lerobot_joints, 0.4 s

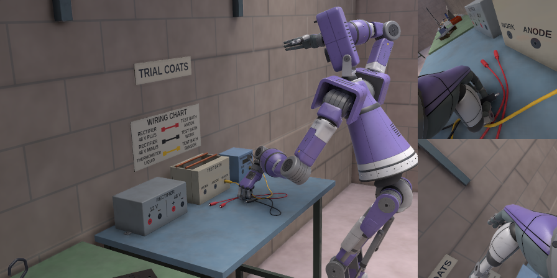R joints 35 142 46 135 -97 56 -1, 389 -89 681, 77 61 -16, 61 -79 -6, 96, tips 15 -12 123, 21 106 124, 4 106 125, -13 107 122. L joints 41 33 -42 100 3 -106 120, 450 262 2, 13 -5 -99, -13 -99 3, 1, tips 17 -36 105, 18 -58 107, 6 -45 63, -10 -43 56. Torso joints 466. Base. Camera -595 2048 784, 55 -80 -23, -83 -56 -5
{"right_j1.pos": 35.3, "right_j2.pos": 142.0, "right_j3.pos": 46.5, "right_j4.pos": 134.7, "right_j5.pos": -96.9, "right_j6.pos": 56.1, "right_j7.pos": -1.4, "right_grip.pos": 100, "right_thumb_x.pos": 14.9, "right_thumb_y.pos": -12.0, "right_thumb_z.pos": 123.1, "right_index_x.pos": 21.1, "right_index_y.pos": 105.6, "right_index_z.pos": 124.2, "right_middle_x.pos": 3.9, "right_middle_y.pos": 106.3, "right_middle_z.pos": 125.3, "right_ring_x.pos": -12.5, "right_ring_y.pos": 106.7, "right_ring_z.pos": 121.6, "left_j1.pos": 41.2, "left_j2.pos": 32.5, "left_j3.pos": -41.7, "left_j4.pos": 100.3, "left_j5.pos": 2.5, "left_j6.pos": -105.5, "left_j7.pos": 120.0, "left_grip.pos": 1, "left_thumb_x.pos": 17.0, "left_thumb_y.pos": -35.8, "left_thumb_z.pos": 105.3, "left_index_x.pos": 18.5, "left_index_y.pos": -57.9, "left_index_z.pos": 106.9, "left_middle_x.pos": 6.4, "left_middle_y.pos": -45.3, "left_middle_z.pos": 62.8, "left_ring_x.pos": -10.0, "left_ring_y.pos": -42.9, "left_ring_z.pos": 55.6, "t1.pos": 466.4, "forward.pos": 0.0, "left.pos": 0.0, "turn_left.pos": 0.0}

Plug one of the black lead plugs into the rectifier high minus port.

{"right_j1.pos": 35.3, "right_j2.pos": 142.0, "right_j3.pos": 46.4, "right_j4.pos": 134.8, "right_j5.pos": -97.0, "right_j6.pos": 56.1, "right_j7.pos": -1.3, "right_grip.pos": 100, "right_thumb_x.pos": 14.9, "right_thumb_y.pos": -12.0, "right_thumb_z.pos": 123.1, "right_index_x.pos": 21.1, "right_index_y.pos": 105.6, "right_index_z.pos": 124.3, "right_middle_x.pos": 3.9, "right_middle_y.pos": 106.3, "right_middle_z.pos": 125.3, "right_ring_x.pos": -12.6, "right_ring_y.pos": 106.7, "right_ring_z.pos": 121.6, "left_j1.pos": 39.9, "left_j2.pos": 35.5, "left_j3.pos": -37.5, "left_j4.pos": 99.9, "left_j5.pos": 4.5, "left_j6.pos": -104.7, "left_j7.pos": 119.9, "left_grip.pos": 0, "left_thumb_x.pos": 19.7, "left_thumb_y.pos": -53.7, "left_thumb_z.pos": 95.0, "left_index_x.pos": 21.6, "left_index_y.pos": -40.8, "left_index_z.pos": 97.0, "left_middle_x.pos": 6.5, "left_middle_y.pos": -45.4, "left_middle_z.pos": 62.8, "left_ring_x.pos": -9.9, "left_ring_y.pos": -42.1, "left_ring_z.pos": 56.2, "t1.pos": 466.5, "forward.pos": 0.0, "left.pos": 0.0, "turn_left.pos": 0.0}
